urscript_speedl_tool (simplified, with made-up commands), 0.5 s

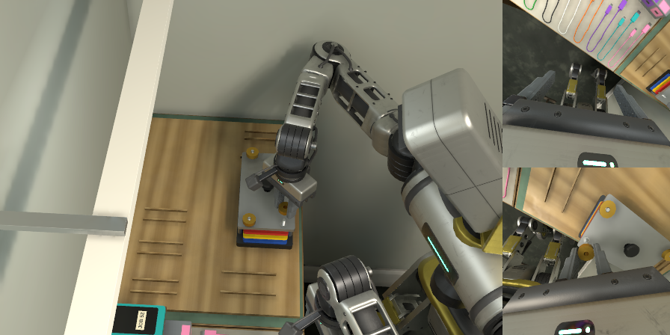R 118 1136 852, 0 100 0, -67 0 74, 27. L 164 1028 487, 0 100 0, -31 0 95, 110. Base. Camera 2103, 3 76 65, 100 -4 0

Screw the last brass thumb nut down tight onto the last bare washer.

right: speedl(in_tool([-0.002, -0.001, 0.059, 0.00, 0.00, 0.00]), a=5)
right: rq_move(253)
left: speedl(in_tool([0.000, 0.000, 0.000, 0.00, 0.00, 0.00]), a=5)
left: rq_move(0)
set_base([0.000, 0.000, 0.000])
